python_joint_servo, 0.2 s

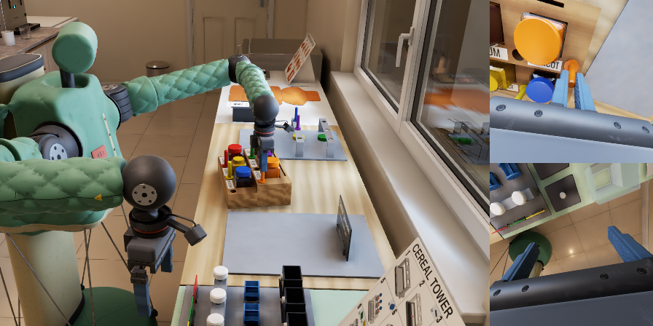R joints 15 110 -7 105 110 -92 12, 564 -686 291, 0 0 -100, 0 -100 0, 110. L joints 100 46 -94 120 98 -89 93, 649 134 147, 0 0 -100, 33 -95 0, 11. Torso joints 500. Base. Camera 825 -1337 860, -14 89 -43, 99 17 2
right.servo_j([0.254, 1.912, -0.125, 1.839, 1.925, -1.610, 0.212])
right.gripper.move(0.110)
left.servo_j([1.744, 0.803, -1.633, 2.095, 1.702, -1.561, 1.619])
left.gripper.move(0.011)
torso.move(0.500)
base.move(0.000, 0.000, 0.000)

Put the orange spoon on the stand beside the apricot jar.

right.servo_j([0.255, 1.912, -0.126, 1.839, 1.925, -1.610, 0.212])
left.servo_j([1.744, 0.804, -1.633, 2.096, 1.703, -1.562, 1.619])
left.gripper.move(0.028)
